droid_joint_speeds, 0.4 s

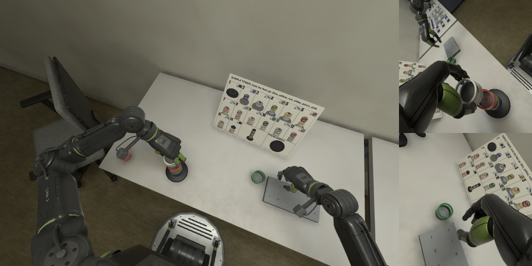R joints 41 67 -43 109 80 -59 -9, 463 -274 151, 0 1 -100, 74 67 0, 11, tips 15 28 124, 15 65 125, 7 44 74, -10 40 66, -22 40 59. L joints 58 56 -50 114 104 -81 -43, 383 168 219, 0 0 -100, 9 100 0, 50, tips 15 -15 124, 25 -79 125, 6 -80 125, -10 -43 56, -22 -42 51. Torso joints 460. Base. Camera 224 -10 877, 41 15 -90, 35 -94 0

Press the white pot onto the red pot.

[0.00, 0.00, 0.00, 0.00, 0.00, 0.00, 0.00, 0.89, 0.000, 0.000, 0.000, 0.000, 0.000, 0.000, 0.000, 0.000, 0.000, 0.000, 0.000, 0.000, 0.000, 0.000, 0.000, -0.01, 0.02, 0.01, 0.00, 0.01, 0.00, -0.02, 0.63, -0.002, 0.015, 0.007, 0.000, -0.008, 0.002, 0.000, -0.008, 0.003, 0.000, 0.000, 0.000, 0.000, 0.000, 0.000, 0.000, 0.000, 0.000, 0.000]
